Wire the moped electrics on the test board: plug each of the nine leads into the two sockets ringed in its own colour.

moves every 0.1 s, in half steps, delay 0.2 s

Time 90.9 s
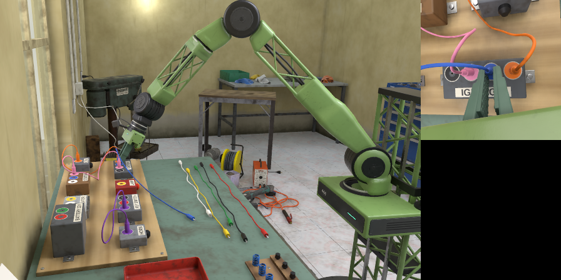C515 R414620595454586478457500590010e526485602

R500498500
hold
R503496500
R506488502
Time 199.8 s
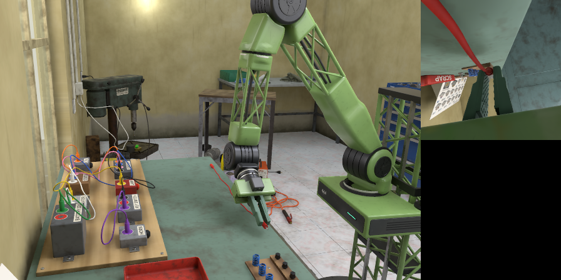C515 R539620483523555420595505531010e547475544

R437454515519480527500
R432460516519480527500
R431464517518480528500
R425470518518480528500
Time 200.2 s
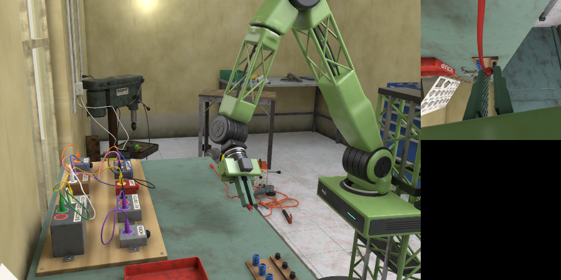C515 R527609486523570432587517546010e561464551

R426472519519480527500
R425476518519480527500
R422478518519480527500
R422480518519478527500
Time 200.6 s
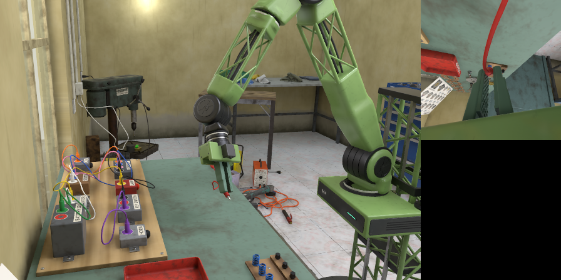C515 R511603490517582446574526562010e566460554

R422482518519478527500
R421484520518480528500
R421486520518480528500
R421488520519480527500
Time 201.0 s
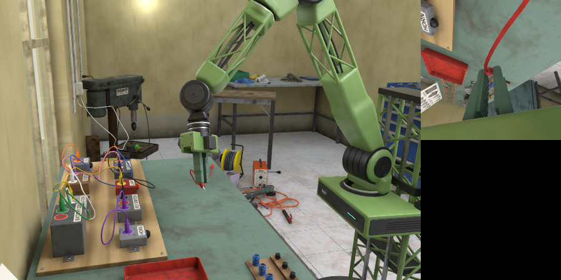C515 R494598494508591460557529577010e566460554

R421492520519480527500
R418494520520478530500
R418496520520478530500
R418498520519480527500
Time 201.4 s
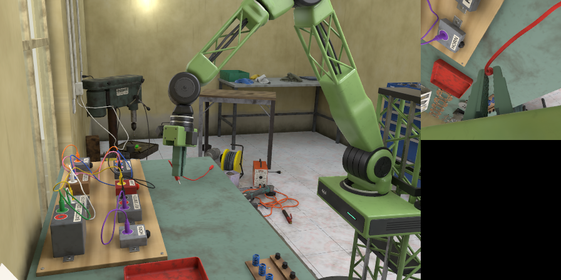C515 R477596498494596473538528588010e563462553

R418502520519480527500
R418506520519480527500
R418512520518478528500
R420520521518478528500
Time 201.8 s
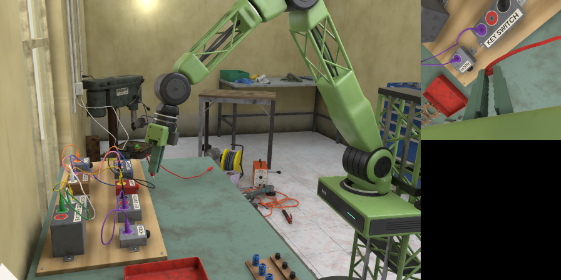C515 R459595502478596484519520596010e559465551

R424534520519480527500
R437544515519482527500
R465550510515484523500
R488552505511486517500
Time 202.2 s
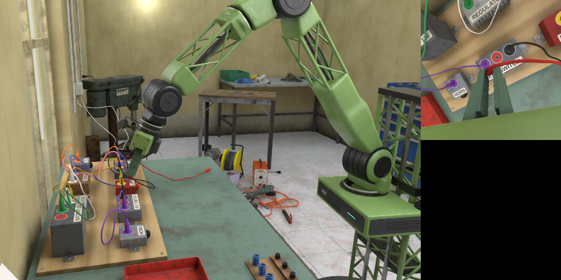C515 R442600506461592492500508600010e552470549

R497544503508490512500
R500536500
R502520501503498503500
hold
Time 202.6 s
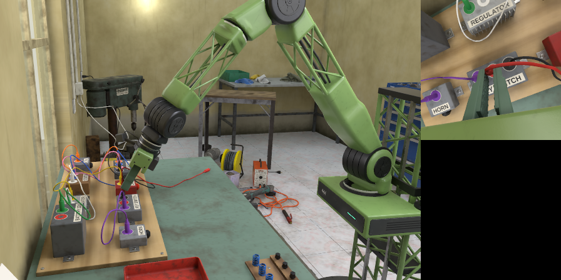C515 R438610507451587495491501600010e547475546

R500500500500500500500
hold
hold
R500508500
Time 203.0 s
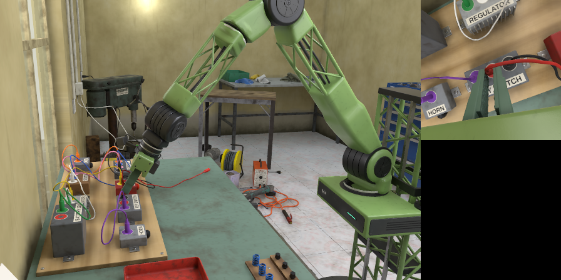C515 R438611507450587495491500600010e546476545

R500516500
R498520499
R500518500
R500518500
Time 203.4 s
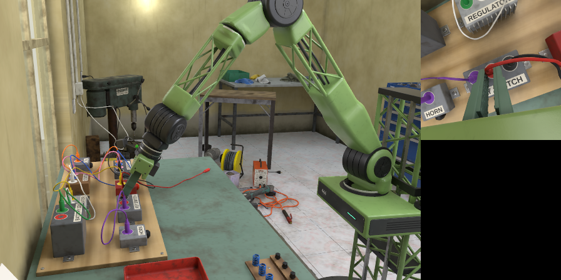C515 R438613507450587495490500600010e545476544

R500518500
R498520499
R496524499500500500500
R496528499
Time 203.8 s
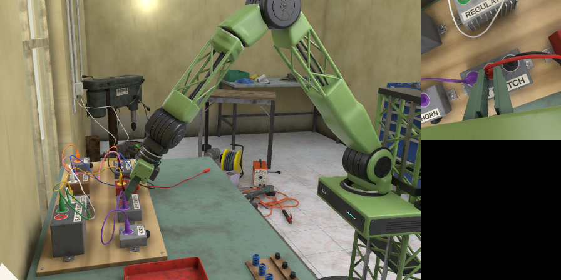C515 R438616507450586495491500600010e543478544

R496532499
R496528499
R497526500
R498514499
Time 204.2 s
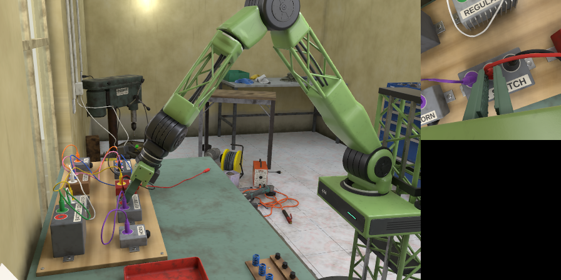C515 R438618507449586495491500600010e542479543

R500502500
R503498500
hold
hold
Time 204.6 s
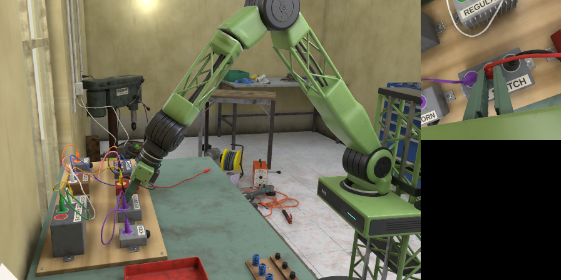C515 R438618507450586496491500600010e542479543

R500498500500500500511
hold
hold
hold
R504496501
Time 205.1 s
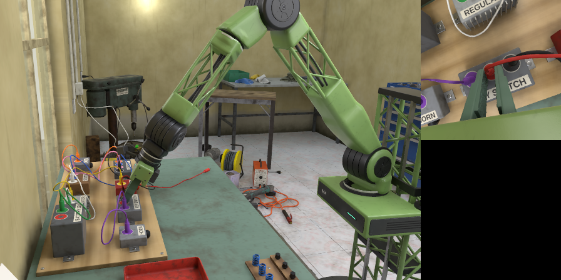C515 R438618507450586496490500600020e542479543

R509488502
R516476500
R523464501501500498500
R529454509504498493500
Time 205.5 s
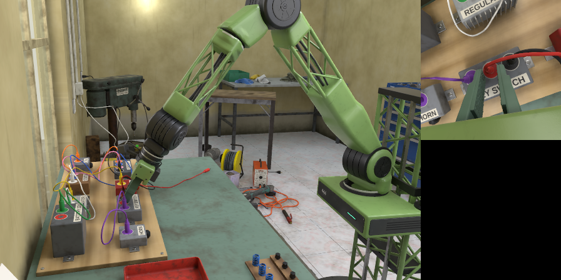C515 R439616508450586496491500600021e544478544

R537448521507494488500
R546452536510490482500
R553460555513488475500
R554470569517486470500
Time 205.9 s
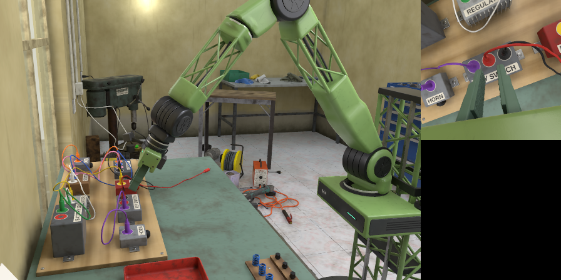C515 R445607510454589497489497599021e551471547

R551478576519486469500
R551484579519486469500
R550488584519486469500
R549490585519486469500
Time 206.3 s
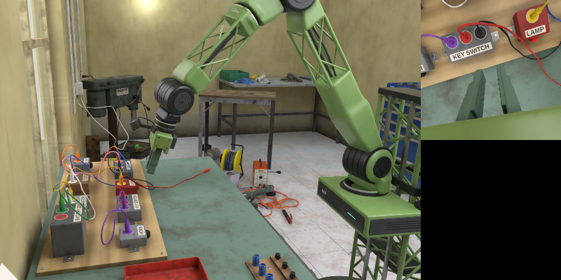C515 R457600523472596504477489597021e557465554

R547494587519486469500
R546496588519486469500
R546498588519486469500
R545500587520486470500
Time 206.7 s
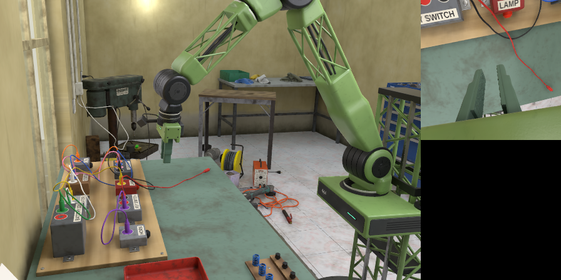C515 R467597541493599514464484592021e558463561

R545502587520486470500
R543504588520486470500
R540506589520486470500
R542508590520486470523
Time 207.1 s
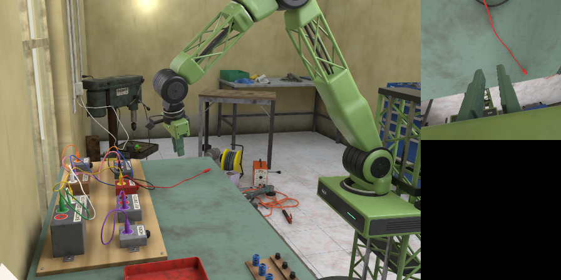C515 R477597559512596527451482585021e556463566

R540512589519486469500
R539514587519486469500
R539516587520484470500
R540520586521484468500
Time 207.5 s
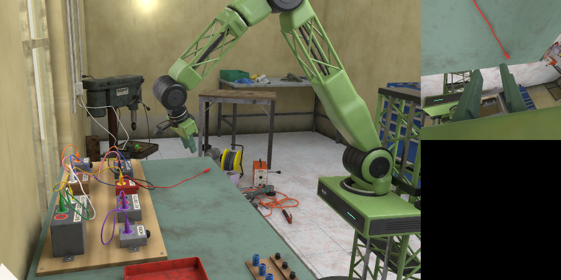C515 R486599577528587541438484577036e551465570

R537526583521486468500
R534534581520486470500
R532542577519484471500
R526552566519486471500
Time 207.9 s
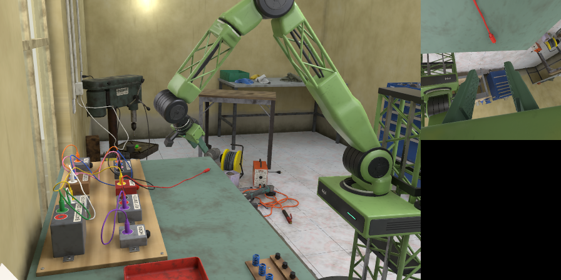C515 R494603595541572556427490568044e544470573

R517558545516488474500
R508556525513490482500
R502544510509494489500
R500528503505496494500
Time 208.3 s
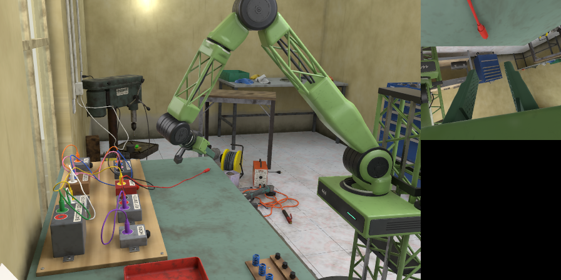C515 R500613609548555568419498559044e531480574

hold
R500502500
hold
hold
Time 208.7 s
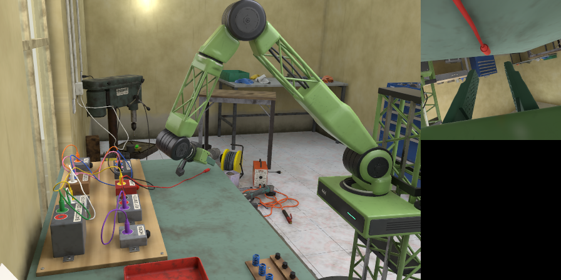C515 R500620610549550572417500556044e525487573

R502518501499502502480
R500536503
R499542502
R500532500
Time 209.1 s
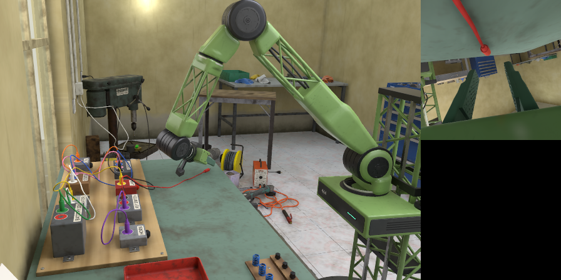C515 R501621610549550571418500557041e524487573

R500520500
R500510500
hold
R500504500500500500490
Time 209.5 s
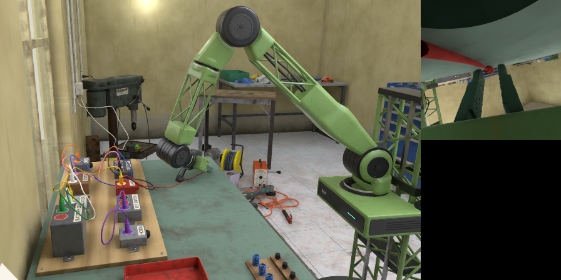C515 R501628610549550571418500557024e520492572

R500506500500500500490
R499504502499500502477
hold
R500502500
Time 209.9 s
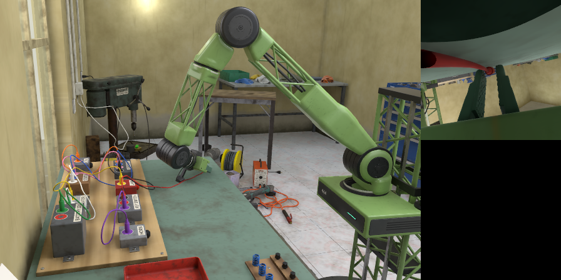C515 R501628610550550571418500557015e520492572

hold
R500492500
R500476500499500502500
R493454489495502506500
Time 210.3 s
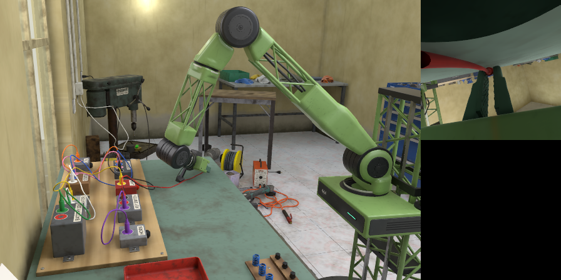C515 R501628610549550571418500557010e520492572

R485440472491504511500
R473436451488506514500
R460440433485506518500
R455446420483506520500
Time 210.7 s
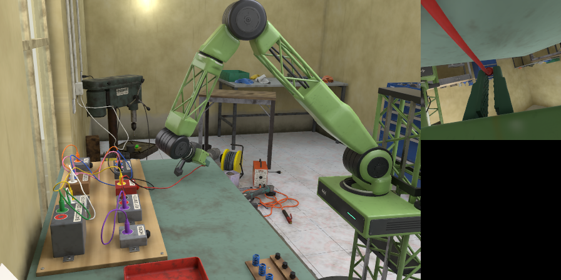C515 R499619607548555568419499558010e527485573

R453452413483508520500
R447460411483508520500
R447464411482506521500
R448466409482506521500
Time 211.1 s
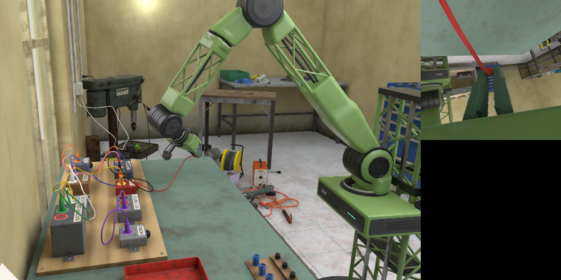C515 R490607591542569559422494562010e537476568

R446470408482508521500
R445474407480508520500
R445474407480506520500
R445474407482506521500
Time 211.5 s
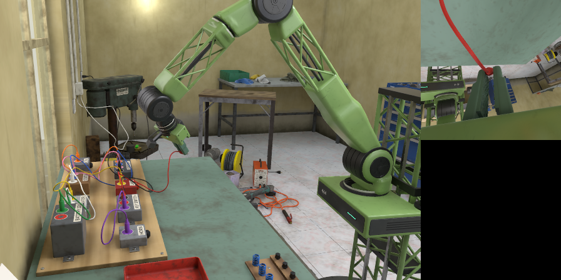C515 R478600571533581548427491567010e542473563

R445478404482508521500
R443478406482508521500
R442480404482506521500
R442482404482506521500
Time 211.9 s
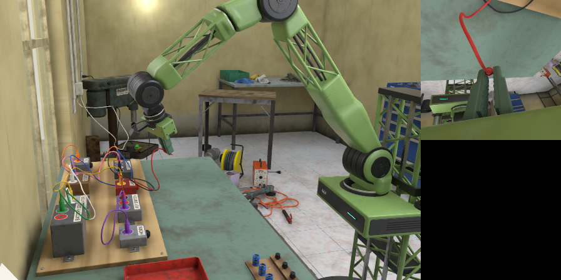C515 R467594551523591535432489572010e545472558

R442484404482508521500
R442484404482508521500
R442486404481506523500
R443488403481506523500
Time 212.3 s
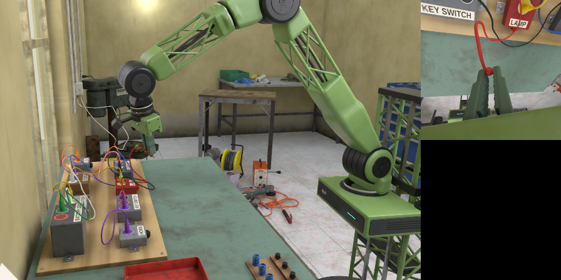C515 R455589530509597522437489577010e545474552

R440488403482508521500
R440490403482508521500
R440492403482506521500
R440492403482506521500
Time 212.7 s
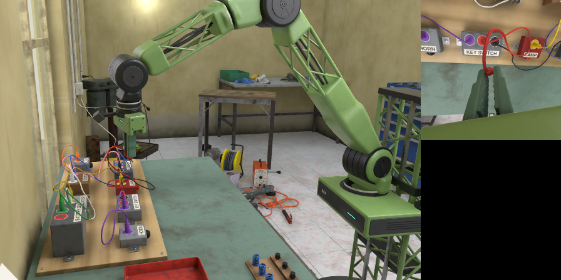C515 R442586509495599509443490582010e543477546

R440496400481506523500
R442502402481508523500
R440504403482508521500
R439510402482506521500
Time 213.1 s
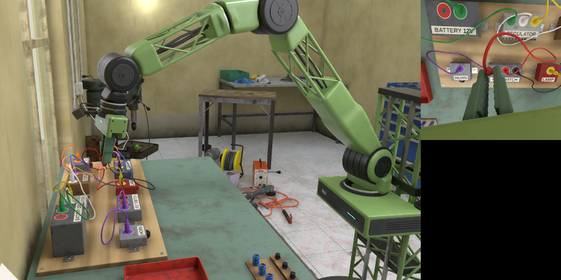C515 R430584488480598496448493585010e540482538

R439520405481506523500
R450536419482506521500
R464554444485506518500
R479562469488504514500
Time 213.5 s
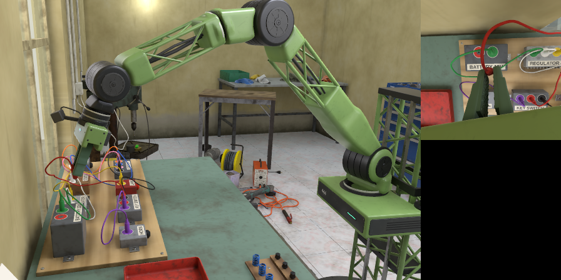C515 R417585467465592485454497589010e536490530

R491552489494502508500
R498536499497502503500
hold
R500506500
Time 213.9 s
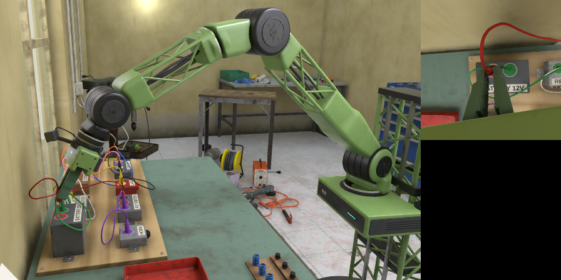C515 R412596459455587479457500590010e533496525

R500502500500500500500
hold
hold
hold
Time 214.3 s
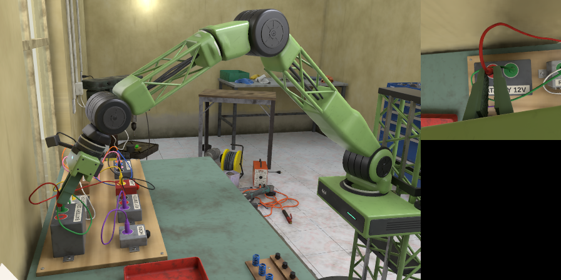C515 R412598459455587479457500590010e533496525

R499510502
R499518502
R500522500
R500518500
R500516500
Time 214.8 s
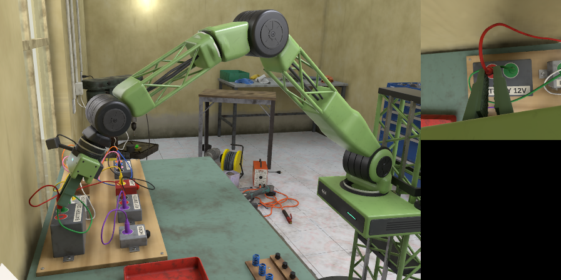C515 R412600459455587479457500590010e532497525

R500518500
R498522499
R496526499
R496528499
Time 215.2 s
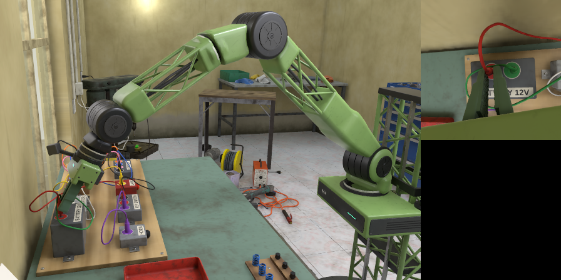C515 R412603459454586478457500590010e531498524

R496534499
R496528499
R496526499
R497514500
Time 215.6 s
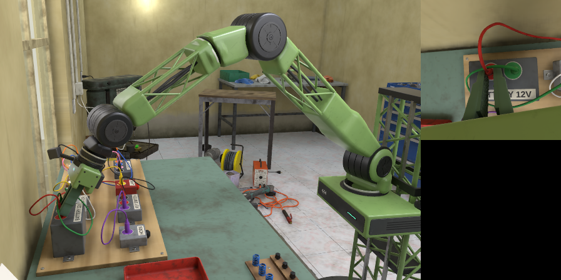C515 R412605459454586478457500590010e531499524

R500502500
R502498501
hold
hold
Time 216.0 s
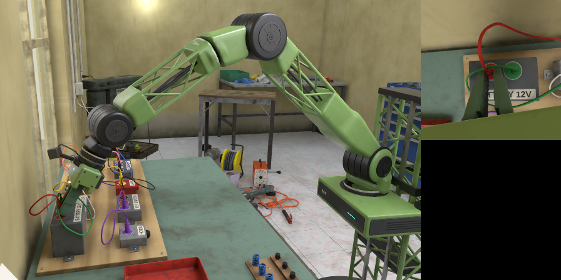C515 R412605459454586478457500590010e531499524

R502498501500500500511
hold
hold
hold
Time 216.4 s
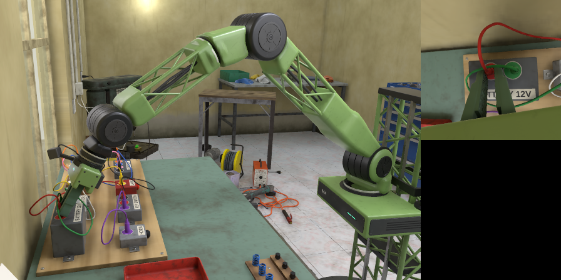C515 R412605459454586478457500590019e531499524

R502494501
R507486504
R515472507
R522456511
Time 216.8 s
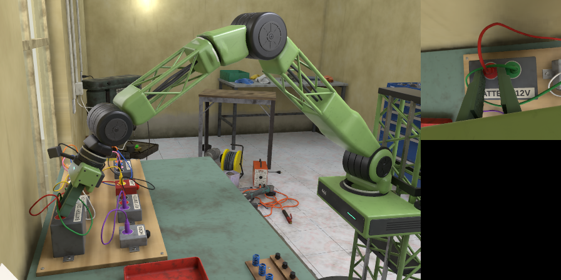C515 R413604459454586478457500590021e531498524

R535446514
R551438517
R566436521
R576436525
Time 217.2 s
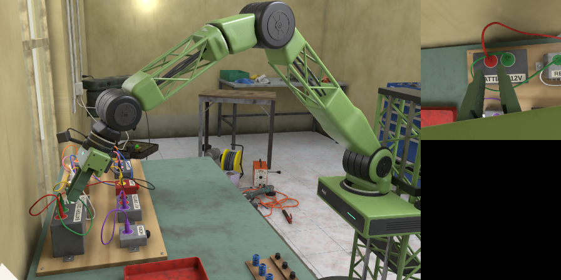C515 R419595462454586478457500590021e537491527

R579442524501500498539
R574450520
R563460519
R548468514
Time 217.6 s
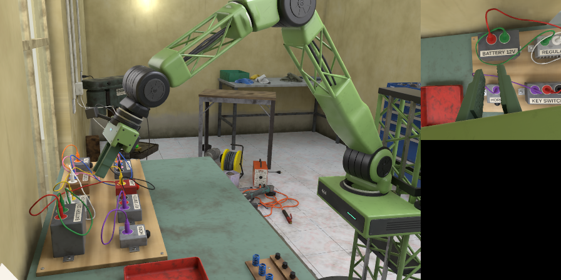C515 R435581467454586478457500590025e551476533

R528480507
hold
hold
R500500500
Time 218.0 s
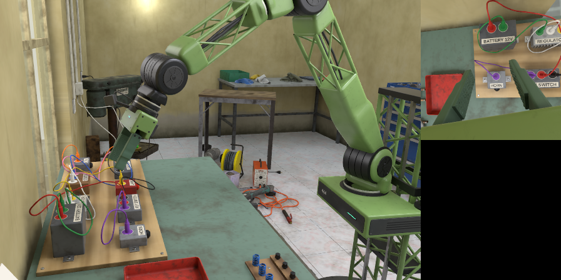C515 R443576469454586479457500590060e560468537

hold
hold
hold
hold
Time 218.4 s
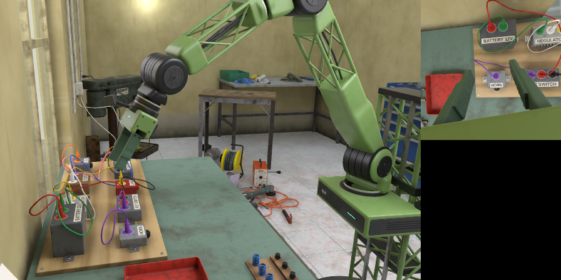C515 R443576469455586479457500590060e560468537

hold
hold
hold
hold
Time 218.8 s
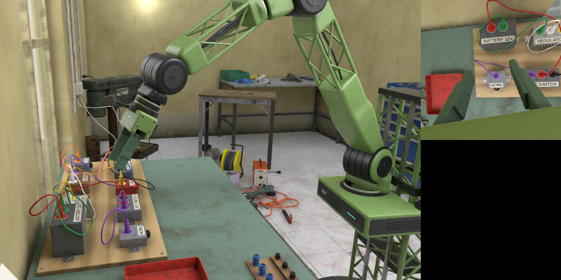C515 R443576469455587479457500590060e560468537

done
